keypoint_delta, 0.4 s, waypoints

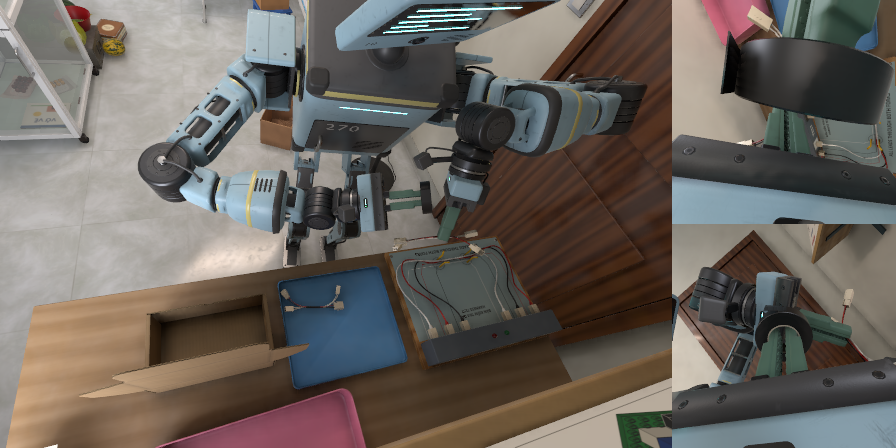R 258 463 358, 88 -46 -7, 18 48 -86, 6. L 314 504 310, -1 85 -53, 35 50 79, 3. Base. Camera 860, 16 84 51, 98 -19 0

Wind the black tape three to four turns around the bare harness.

R507511509495489521504512480 L500500500499499496502503503 B500500500
